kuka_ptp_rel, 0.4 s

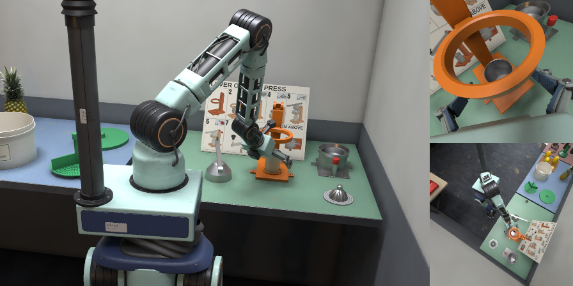R joints 47 50 16 119 10 -36 -20, 544 -327 59, 62 -40 -68, -54 -84 0, 138. Torso joints 395. Base. Camera -994 -190 771, 92 5 -39, 7 -100 4

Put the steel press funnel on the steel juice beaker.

PTP_REL {A1 3.10, A2 -7.72, A3 2.23, A4 13.53, A5 -1.00, A6 -5.41, A7 1.48}
